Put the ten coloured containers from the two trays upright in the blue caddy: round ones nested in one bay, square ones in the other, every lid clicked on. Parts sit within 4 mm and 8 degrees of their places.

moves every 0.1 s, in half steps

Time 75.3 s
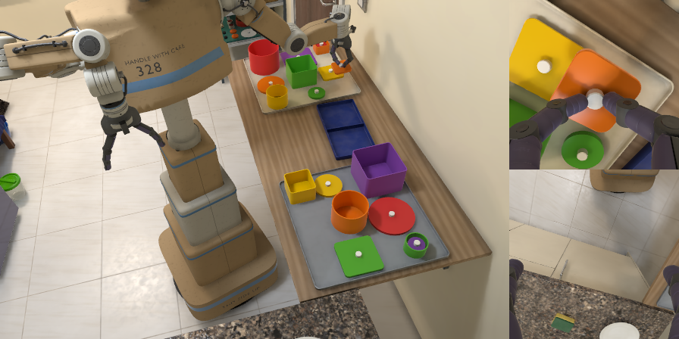C548 R406692448500600500588500548126t500426646i500574647e353618446 L569772644506600506572500431012t500516645i500487645e516712598

B433520500
B436519500
B440518500
B443517500
B449515500
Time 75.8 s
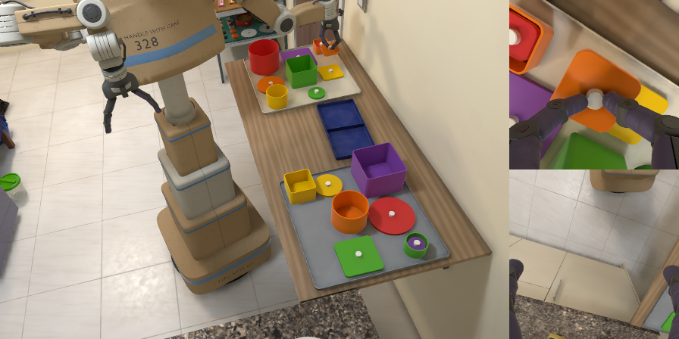C548 R398692482500600500588500548126t500426646i500574647e346618481 L561772678506600506572500431012t500516645i500487645e508712633

B454514500
B459512500
B464510500
B471508500
B479507500
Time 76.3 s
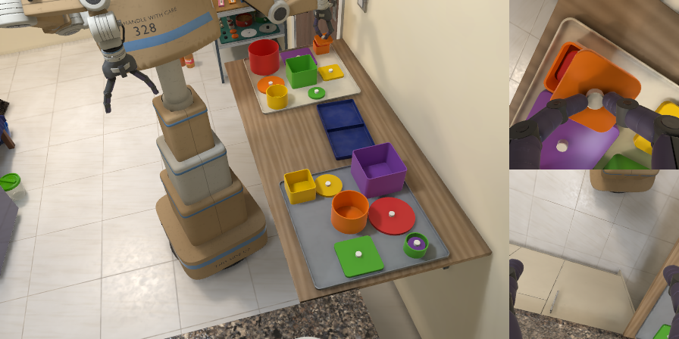C548 R394692502500600500588500548126t500426646i500574647e341618503 L557772698506600506572500431012t500516645i500487645e503712655

B486505500
B493502500
hold
hold
hold
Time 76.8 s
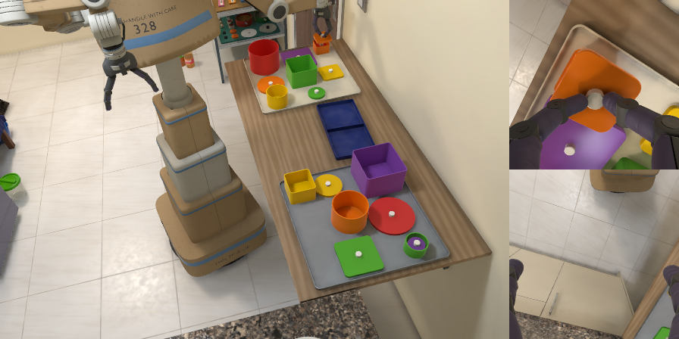C548 R393693504500600500588500548126t500426646i500574647e340618507 L556772700506600506572500431012t500516645i500487645e502713659

hold
hold
hold
hold
hold
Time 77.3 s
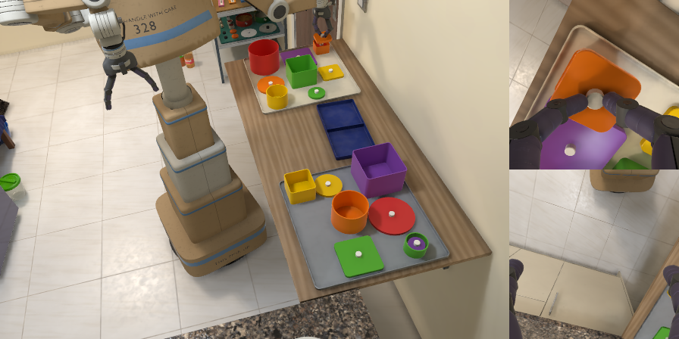C548 R393692505500600500588500548126t500426646i500574647e340618507 L556772700506600506572500431012t500516645i500487645e502712659

L495498505495496505500
L492498510490494508500
L490502510490494508500
L492506508494496507500
hold
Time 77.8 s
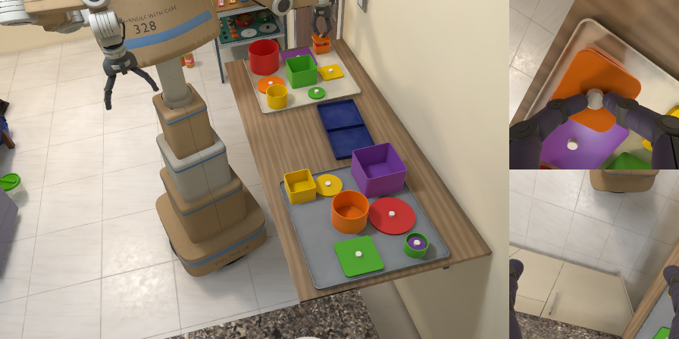C548 R393692505500600500588500548126t500426646i500574647e340618507 L555773702500600500575500434012t500516645i500487645e506708662

L496498499
hold
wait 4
L496496501
hold
hold
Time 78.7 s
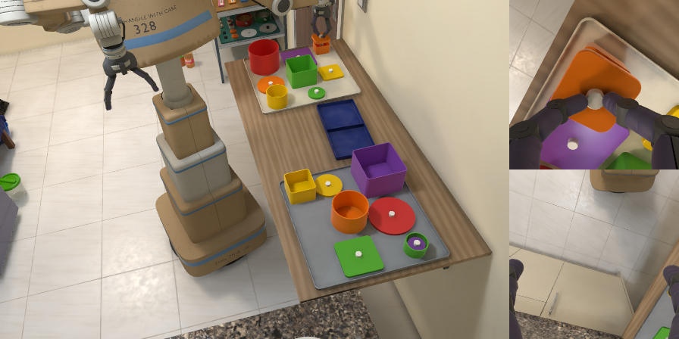C548 R393692505500600500588500548126t500426646i500574647e340618507 L555773702500600500575500434012t500516645i500487645e506708662

hold
L496506499505502497500
L497514497510504492500t500490496i500512496
L497516495510504492500
L497514497507504495500
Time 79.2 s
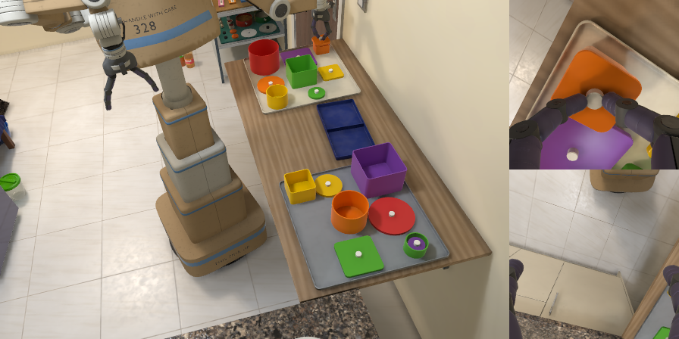C548 R393692505500600500588500548126t500426646i500574647e340618507 L555777701504600506573501432013t500515645i500486646e504711659

L500510502
L501504506i500514494
L500504508493500505500
L498508508486500509500
L499510504488500506500
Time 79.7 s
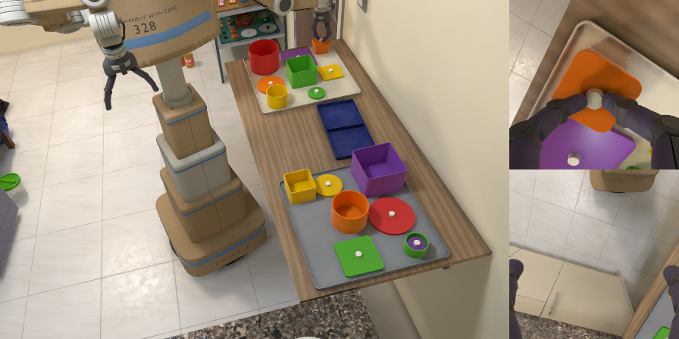C548 R393692505500600500588500548126t500426646i500574647e340618507 L555780703500600500573500431012t500515645i500486646e507708660

L498512502
L496518499
L496524499
L496524499
hold
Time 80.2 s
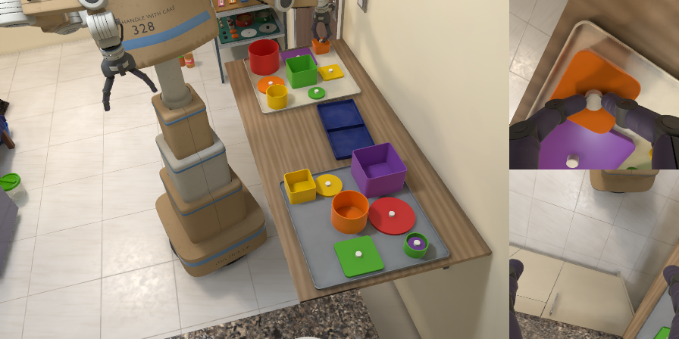C548 R392693504500600500588500548126t500426646i500574647e340618507 L555781703501600500573499431012t500515644i500486645e509705662

hold
L498514500
L496506499
L496500499
L496494499
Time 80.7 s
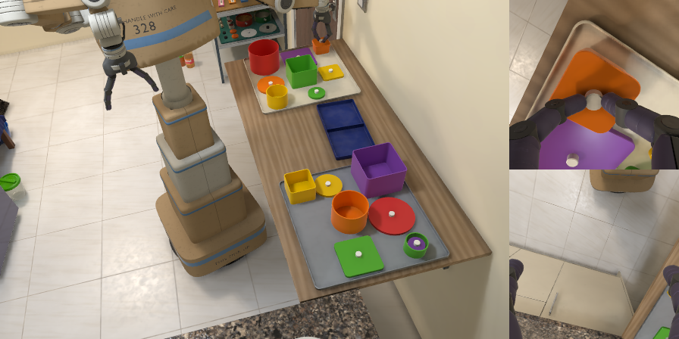C548 R393692505500600500588500548126t500426646i500574647e340618507 L555780703500600500573500431012t500515644i500486645e508706661

L496480499
L497466495
L502458472500506500500
L508460444500514500500
L513468423500518500500
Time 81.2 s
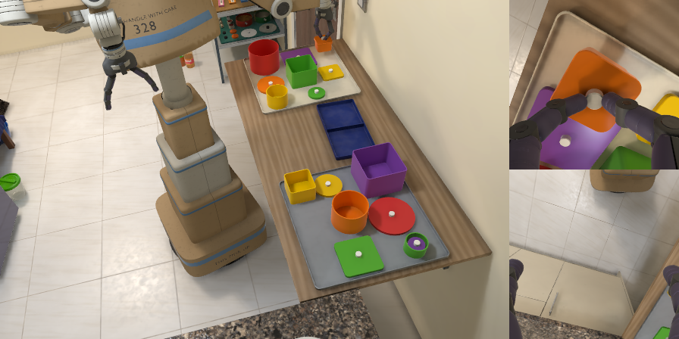C548 R393692505500600500588500548126t500426646i500574647e340618507 L557772694500600501568500427012t500515645i500486645e506709659

L513478413498520500500
L512484408498522500500
L511488406498524500500
L509488406498524500500
L506490409498524500500
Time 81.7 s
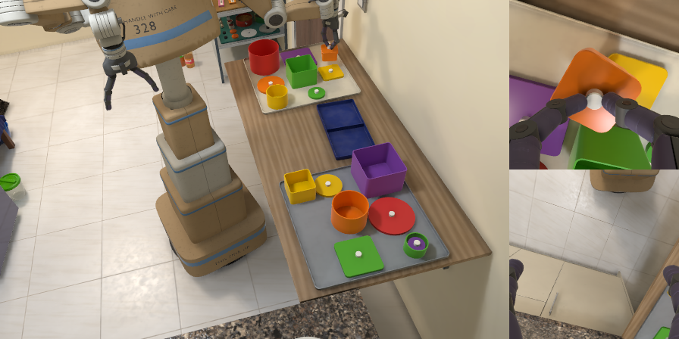C548 R393692505500600500588500548126t500426646i500574647e340618507 L561769671500600501552500415012t500515645i500486645e502715653

L504492409498524500500
L503492406498526500500
L499492403498526500500
L497494405498526500500
L495494405498526500500
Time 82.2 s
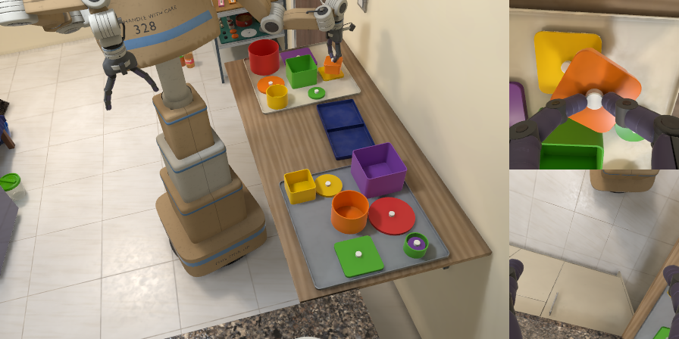C548 R393692505500600500588500548126t500426646i500574647e340618507 L562768643500600500528500404012t500515645i500486645e500717646

L492494408498526500500
L488496407498526500500
L486496409498526500500
L484494408498526500500
L482496408498526500500
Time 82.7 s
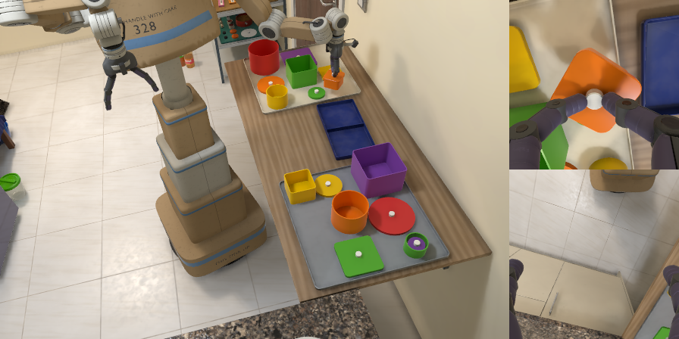C548 R393692505500600500588500548126t500426646i500574647e340618507 L560768620500600500506500400012t500515645i500486645e500719637

L479496409500524500500
L477496411500526500500
L476496413498526500500
L474496416498524500500
L475498429498520500500
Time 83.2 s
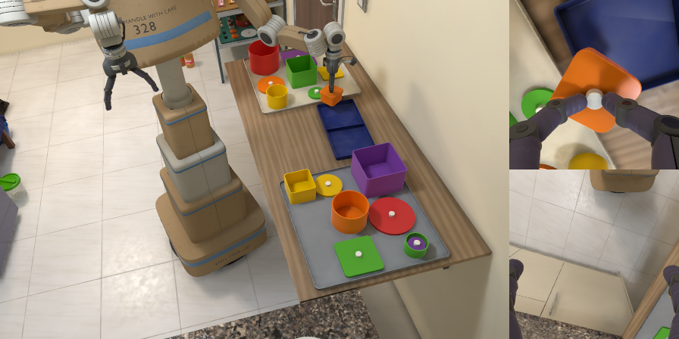C548 R393692505500600500588500548126t500426646i500574647e340617507 L554768593500600501481501402012t500515645i500486645e499718625

L478498442498516500500
L483500457498512500500
L488500473498508500500
L493498486
L497496497500502500500
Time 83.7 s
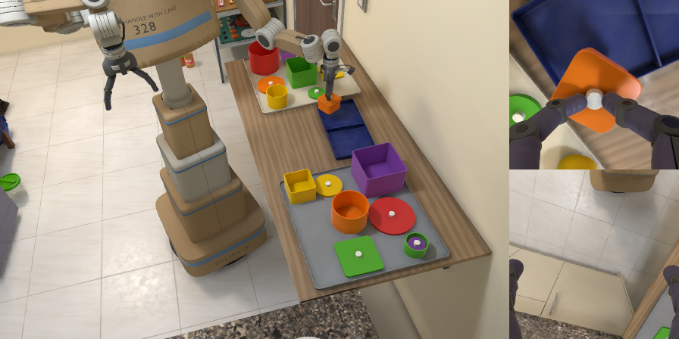C548 R393692505500600500588500548126t500426646i500574647e340617507 L551769584501600500472500404012t500515645i500486645e497718619

hold
hold
hold
hold
B504497500
B510492500
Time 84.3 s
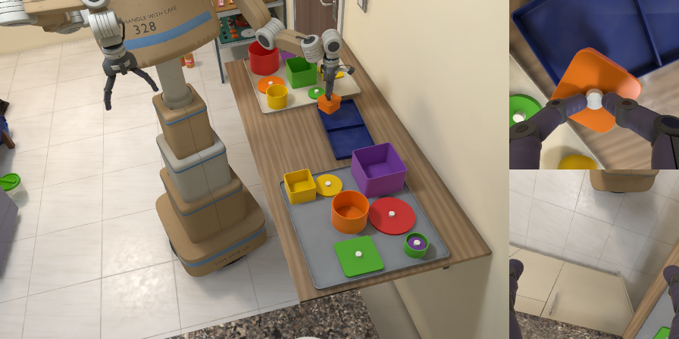C548 R393692505500600500588500548126t500426646i500574647e340617506 L551769584500600500472500404012t500515645i500486645e497718618

B517487500
L495496495500500500500 B524483500
B530479500
B535475499
B537473499
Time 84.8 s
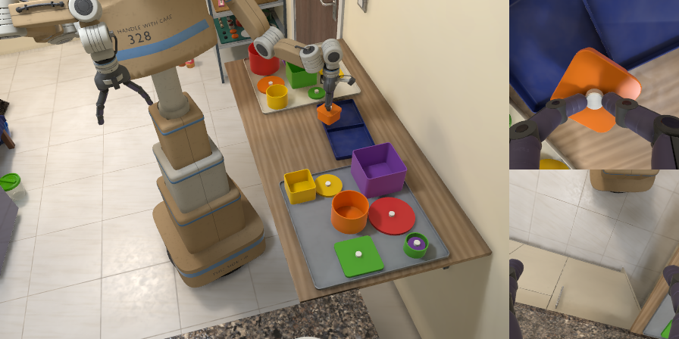C548 R391693487500600500588500548126t500426646i500574647e338618489 L549769566500600500472500404012t500515645i500486645e495717601

B538472500
B538472500
B538473499
B536474499
B531477500
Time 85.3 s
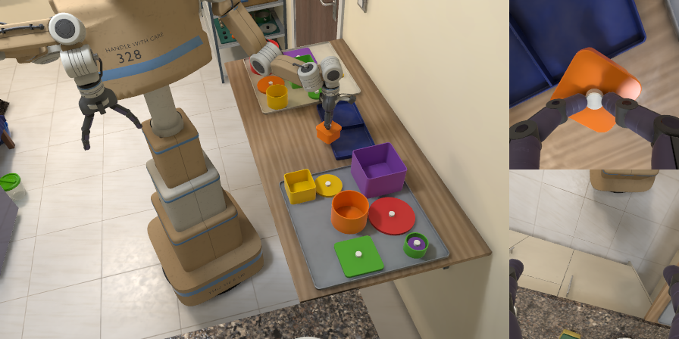C548 R388692462500600500588500548126t500426646i500574647e334617464 L545769541500600500472500404012t500515645i500486645e492718576

B525482500
B520486499
B512491500
hold
hold
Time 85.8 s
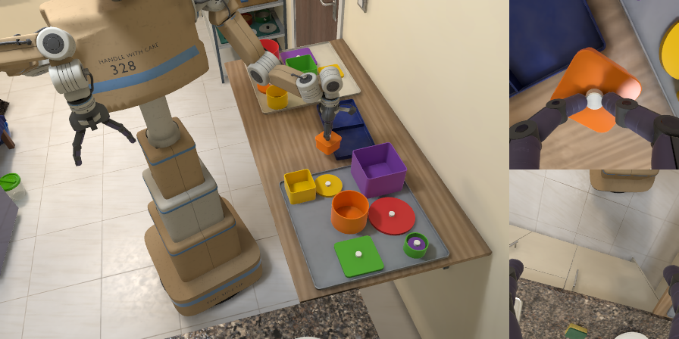C548 R386693450500600500588500548126t500426646i500574647e332617454 L543769530500600500472500404012t500515645i500486645e490718566

hold
hold
hold
hold
hold
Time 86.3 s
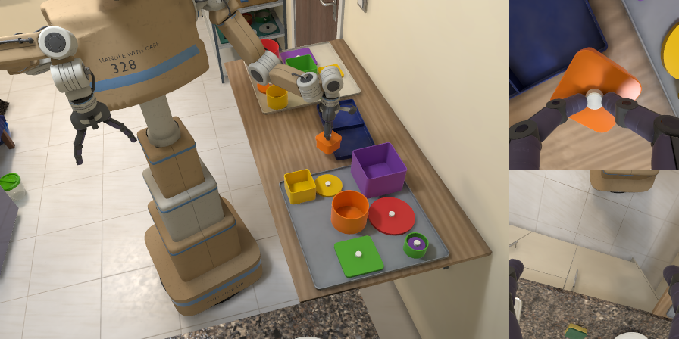C548 R386693451500600500588500548126t500426646i500574647e333618454 L544769530500600500472500404012t500515645i500486645e491718565

hold
hold
hold
hold
hold
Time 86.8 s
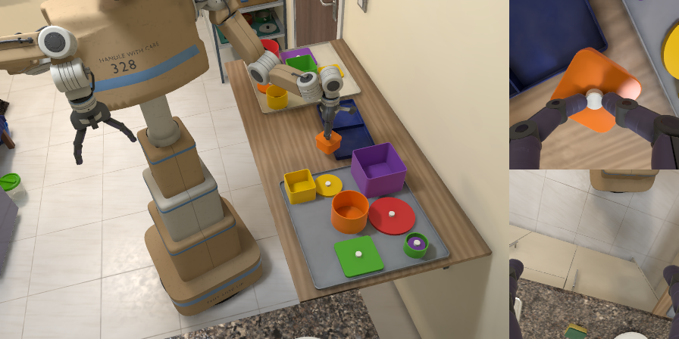C548 R386692451500600500588500548126t500426646i500574647e333617454 L544769530500600500472500404012t500515645i500486645e491718565

L497484495
L497470487500504500500
L496466464500508500500
L493470441500514500500
L486474423500518500500
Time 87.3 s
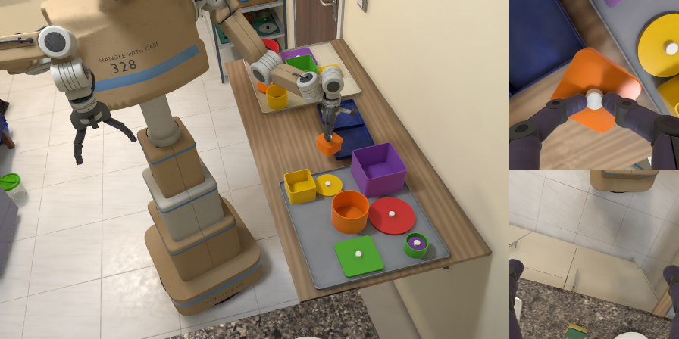C548 R386692451500600500588500548126t500426646i500574647e333617454 L543763520500600500464500407012t500515645i500486645e493715561

L478474413500520500500
L467478417498520500500
L458480421498520500500
L446482429498520500500
L437482433498522500500
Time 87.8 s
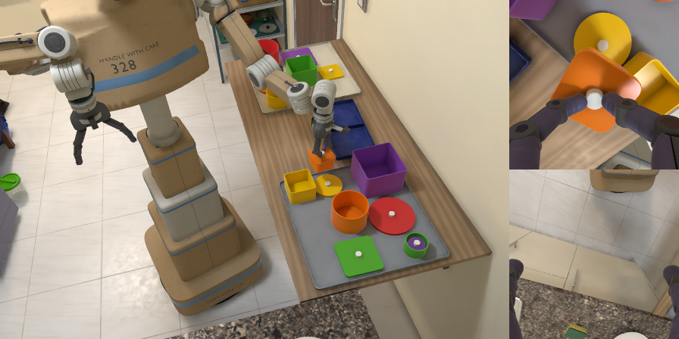C548 R386692451500600500588500548126t500426646i500574647e333617454 L533758498500600500447500415012t500515645i500486645e490709547

L431486443500522500500
L428490453500520500500
L434494465498518500500
L444500475498514500500
L464508488500508502500
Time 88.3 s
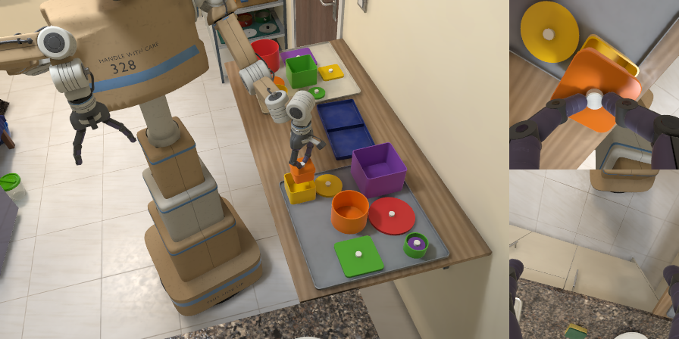C548 R386693451500600500588500548126t500426646i500574647e333617454 L517757487501600500434500425012t500515645i500486645e484710543

L480512496500504502500
L492508500
hold
hold
hold
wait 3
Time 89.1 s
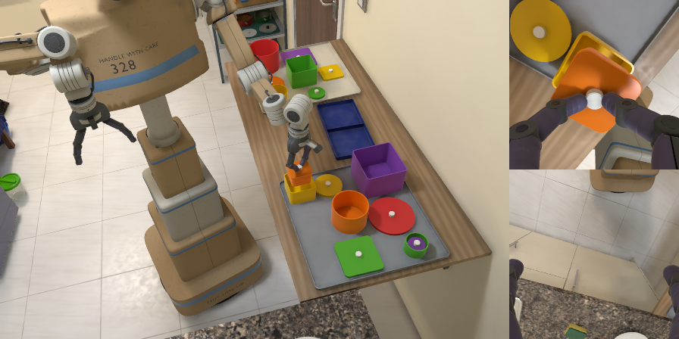C548 R386693451500600500588500548126t500426646i500574647e333617454 L515759486500600500433500426012t500515645i500486645e482711542

L501496504
hold
hold
hold
L497514505
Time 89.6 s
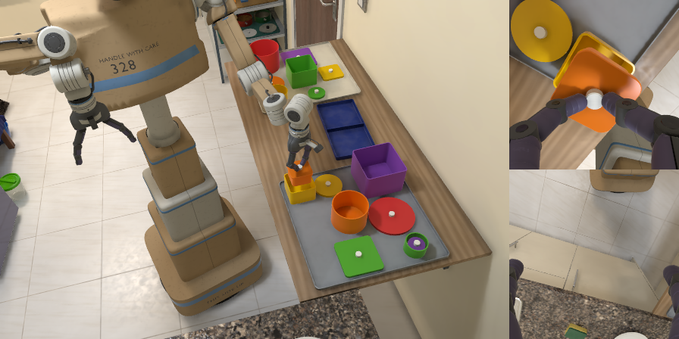C548 R386692451500600500588500548126t500426646i500574647e333617454 L515760487500600500433500426012t500515645i500486645e482711542

L498532508
L499542506
L499546504
L497546503
L499546504
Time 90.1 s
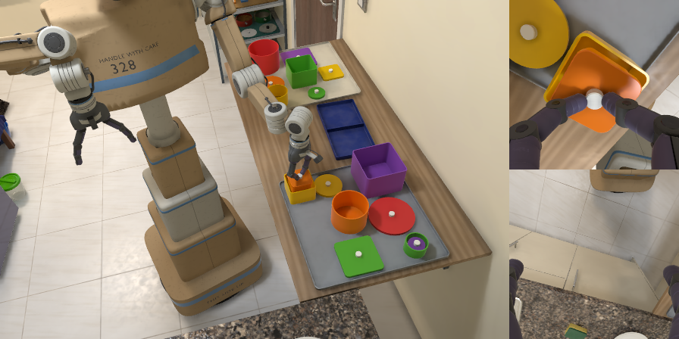C548 R386693451500600500588500548126t500426646i500574647e333617454 L515773487500600500433500426012t500515645i500486645e477712541

L500536502
L500524502
L498514502
L497508503t500493497i500511496
Lt500498499i500504499
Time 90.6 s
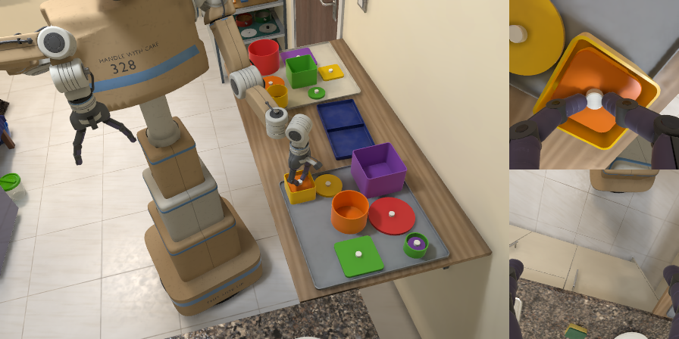C548 R386693451500600500588500548126t500426646i500574647e333617454 L515779487500600500433500426013t500515645i500486645e475712540

L499496504t500501500i500499500
Lt500502500i500497500
Lt500502500
hold
Li500498500
L499492504t500501501i500498501
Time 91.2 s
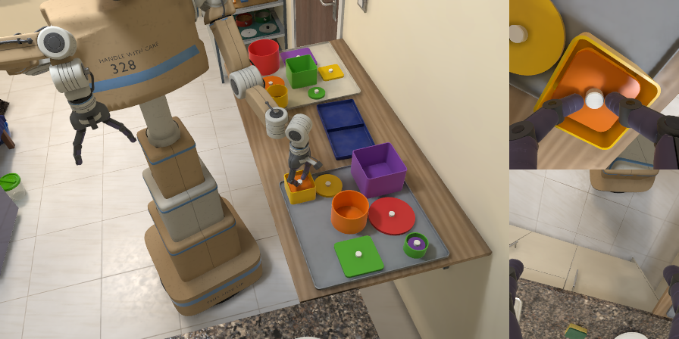C548 R386693451500600500588500548126t500426646i500574647e333617454 L515779487500600500433500426019t500518645i500483646e475712540

L502470509500498500500t500502501i500498501
L508450520500494500500t500504501i500496501
L522454550500484500500
L537470582500474500500
L544482598500470500500
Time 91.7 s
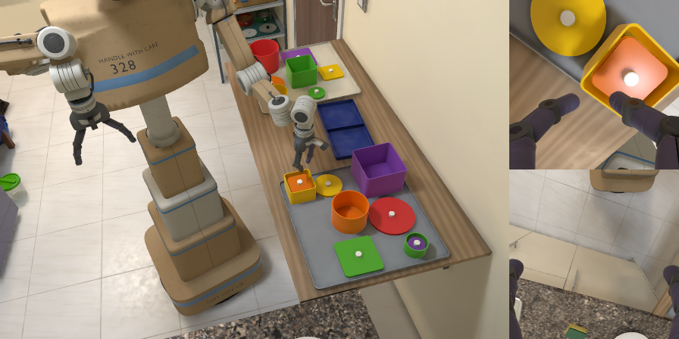C548 R386693451500600500588500548126t500426646i500574647e333617454 L520770497501600499442500419027t500522646i500479647e481716549

L543490602502466500500
L540496603502464500500
L537500600500464500500
L535502602500464500500
L533504602502464500500
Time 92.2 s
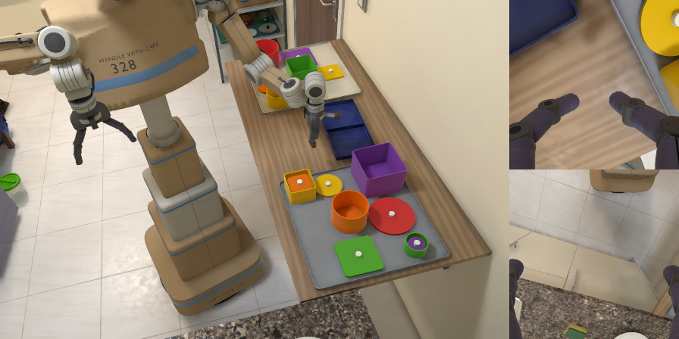C548 R386692451500600500588500548126t500426646i500574647e333618454 L531769525501600499472499404027t500522646i500478647e486721569

L529504601502464500500
L524506602502462498500
L521506599502462498500
L519506597502464500500
L517506596500464500500
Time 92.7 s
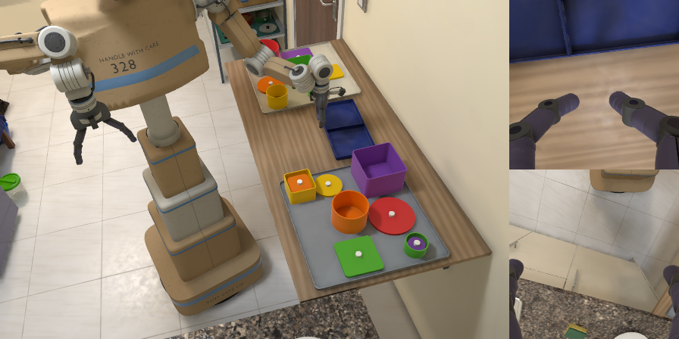C548 R386692451500600500588500548126t500426646i500574647e333618454 L539772555501600499510499401027t500522646i500478647e486722584

L515508596500464498500
L512508595502464498500
L509508596502462500500
L507506596502462500500e489502522
L505506595502464498500
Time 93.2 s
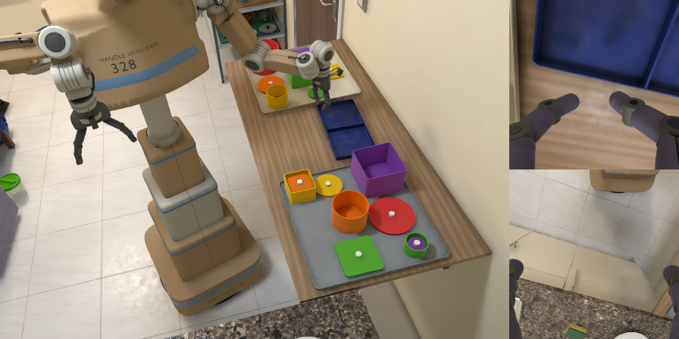C548 R386692451500600500588500548126t500426646i500574647e333618454 L542775581501600500544499410027t500522646i500478647e483723592

L503508597502464498500
L501508597502464498500
L498508600502462500500
L497508598502464500500
L495510595502466498500
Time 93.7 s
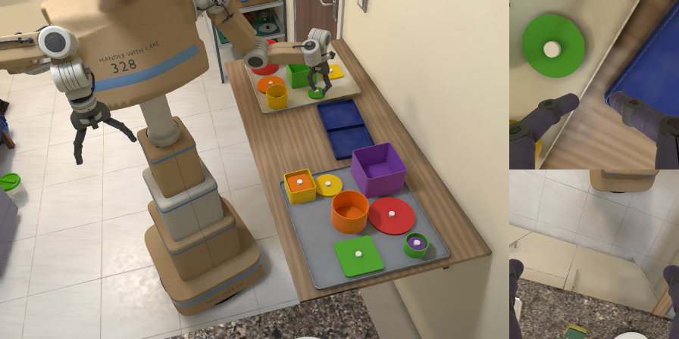C548 R386692451500600500588500548126t500426646i500574647e333618454 L543778608501600501572499431027t500522646i500478647e483722596

L492510588502468498500
L493512568502476498500
L497512542502486498500
L498506520502494500500
L497500503502498500500
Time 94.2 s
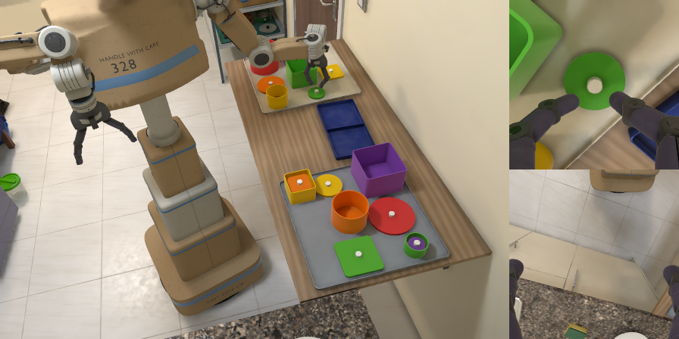C548 R386692451500600500588500548126t500426646i500574647e333618454 L542781621502600501582499443027t500522646i500478647e486721596

L498498500
hold
L498498502t500499500i500501500
L498512502t500496499i500506498
L498526502t500497500i500503500
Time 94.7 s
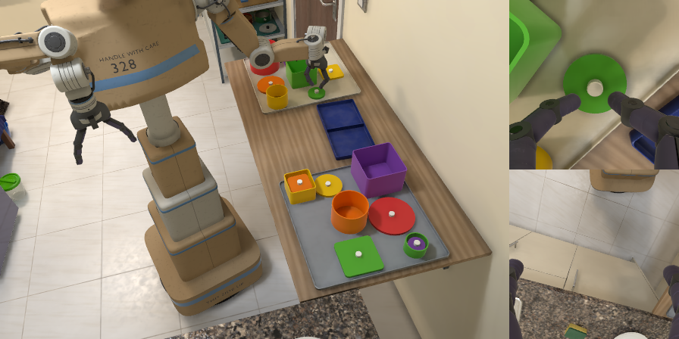C548 R386692451500600500588500548126t500426646i500574647e333618454 L542783621502600502582500443024t500521646i500480646e487721594

L498530502t500496499i500506499
L498528502t500501500i500499500
L498518502t500501500i500499500
L498508500t500501501i500498501
hold
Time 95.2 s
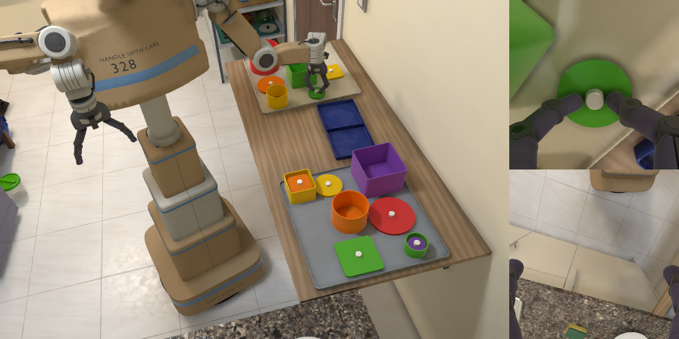C548 R386692451500600500588500548126t500426646i500574647e333618454 L542789621502600502582500443021t500519646i500482646e489721589

hold
Lt500496498i500506498
Lt500492497i500512496
Lt500489496i500516494
hold
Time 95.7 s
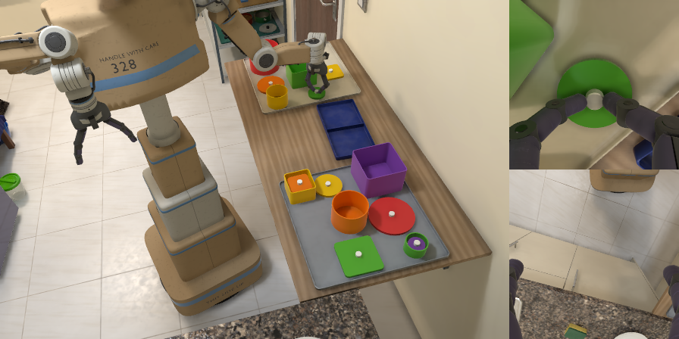C548 R386692451500600500588500548126t500426646i500574647e333618454 L542789621502600502582500443013t500516645i500486645e489721589

L496498501t500491497
Li500513495
hold
L498494500
L499472496502502500500
L499448485504508499500
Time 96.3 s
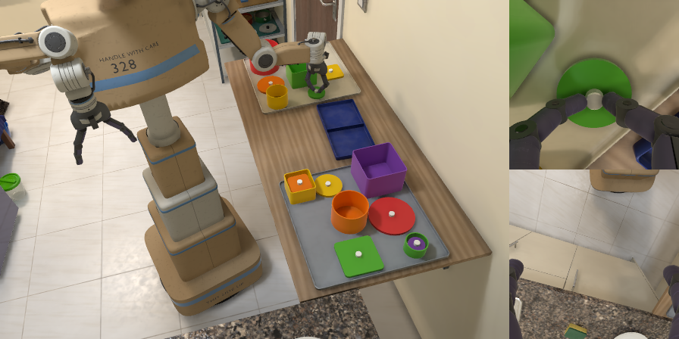C548 R386692451500600500588500548126t500426646i500574647e333618454 L542787620502600503582500443013t500515645i500486645e488721590

L499438459505520495500
L501440431506530493500e458512542
L500452416503534495500e466508531
L501462414503536497500
L504468417500538498500
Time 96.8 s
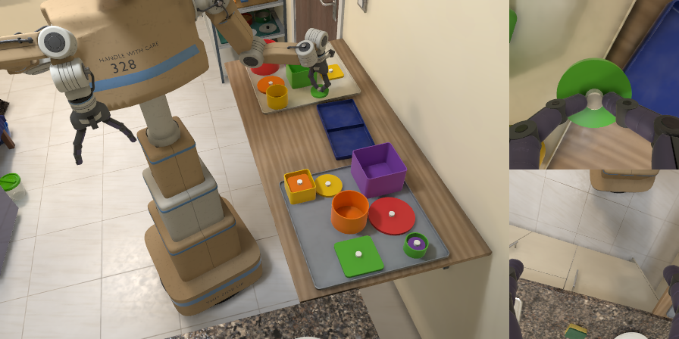C548 R386692451500600500588500548126t500426646i500574647e333618454 L543774603508599508564501423013t500515645i500486645e480723600

L505474421498538498500
L508476420498538498500
L508478420498536498500
L508480420498536500500
L508480420498538500500
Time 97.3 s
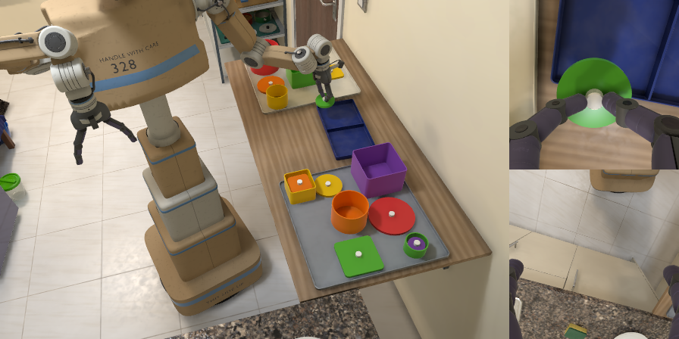C548 R386692451500600500588500548126t500426646i500574647e333618454 L546769580511599504534500406013t500515645i500486645e483723596

L508480420498536500500
L506480417498536500500
L507480415500536500500
L505480413500538500500
L503480413498538500500
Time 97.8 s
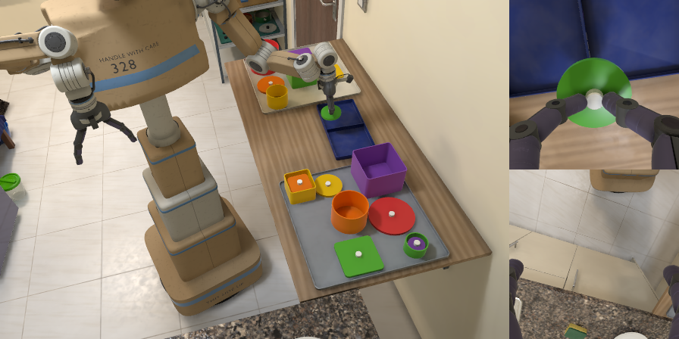C548 R386692451500600500588500548126t500426646i500574647e333618454 L549764557511599501499501400013t500515645i500486645e488721586

L499480412498536500500
L498478407498536500500
L496478407498538502500
L492480406499538504500
L490480408501536504500
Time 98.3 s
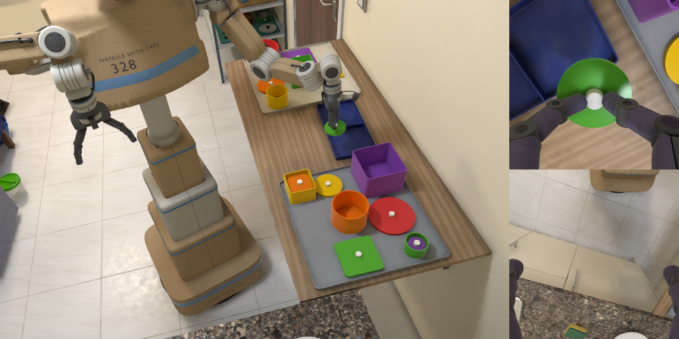C548 R386692451500600500588500548126t500426646i500574647e333618454 L549760534510599497468500405013t500515645i500486645e492718569

L487482413501532506500
L485484421503530507500
L485488439503524507500
L489492459501516504500
L492496480500508502500
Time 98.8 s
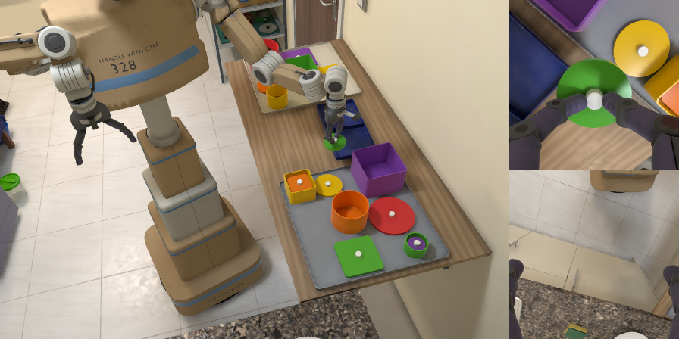C548 R386693451500600500588500548126t500426646i500574647e333617454 L546757512502600499443500418013t500515645i500486645e494711554

hold
L497496503
hold
hold
B502500500
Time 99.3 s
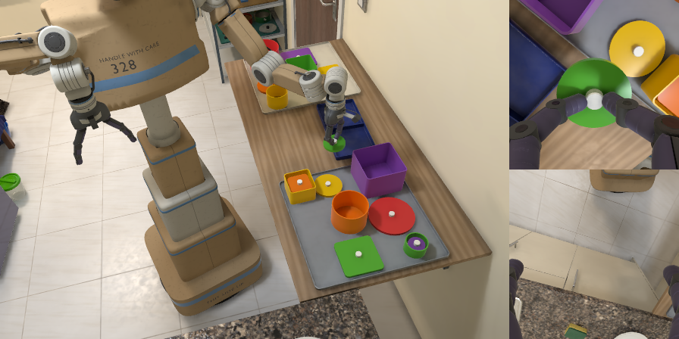C548 R386692451500600500588500548126t500426646i500574647e333617454 L546757511502600498442500419013t500515645i500486645e494710554

B506500500
B509500500
B513500500
B517501500
B521501500
